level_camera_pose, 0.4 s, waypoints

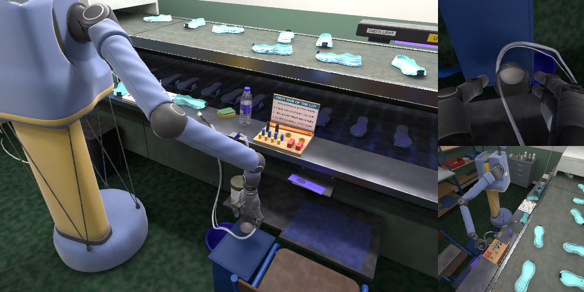R 150 1087 1002, 0 100 1, -70 0 71, 92, tips 0 -58 177, 15 56 178, -15 56 178. Base. Camera 1562, 0 55 83, 100 -1 0
R538772501500600501430500571092t500500500i500500500m500500500 B500500500

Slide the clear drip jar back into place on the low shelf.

R537774501500600500430500571093i500501500 B499500500
